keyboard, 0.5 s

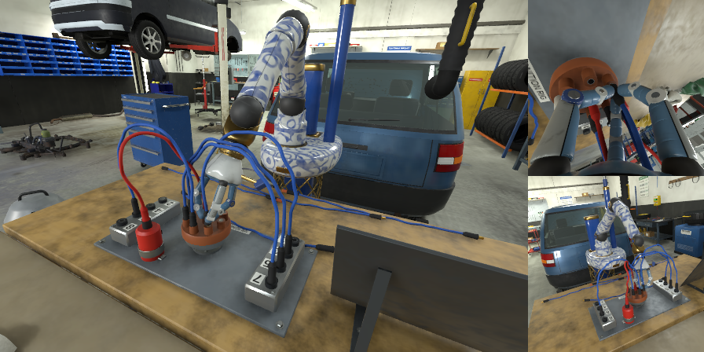R -119 306 469, -33 89 -31, -67 -45 -59, 9, tips 0 -11 143, 11 5 144, -13 7 145. Base. Camera 432, 1 39 92, 100 -3 0

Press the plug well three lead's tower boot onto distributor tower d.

> d1 f15 z5
